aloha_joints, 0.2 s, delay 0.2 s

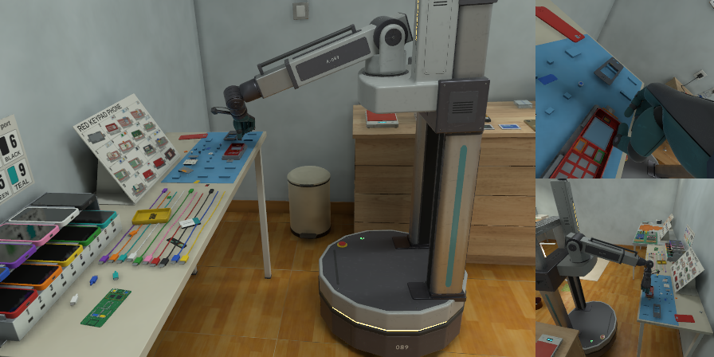R joints -4 71 98 -37 -82 110, 597 -71 825, 0 -1 -100, -11 -99 1, 0, tips 18 34 104, 19 62 104, 6 36 87, -8 31 78, -18 33 70. Torso joints 708. Base. Camera 323 1641 1405, 10 -91 -40, -99 -8 -7
[-0.076, 1.247, 0.098, -0.648, -1.427, 1.912, 0.00, 0.018, 0.034, 0.104, 0.019, 0.062, 0.104, 0.006, 0.036, 0.087, -0.008, 0.031, 0.078, -0.018, 0.033, 0.070, 0.708, 0.000, 0.000, 0.000]

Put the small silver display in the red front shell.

[-0.079, 1.248, 0.096, -0.648, -1.430, 1.913, 0.04, 0.018, 0.030, 0.104, 0.018, 0.065, 0.105, 0.006, 0.036, 0.087, -0.009, 0.032, 0.078, -0.018, 0.033, 0.071, 0.708, 0.000, 0.000, 0.000]
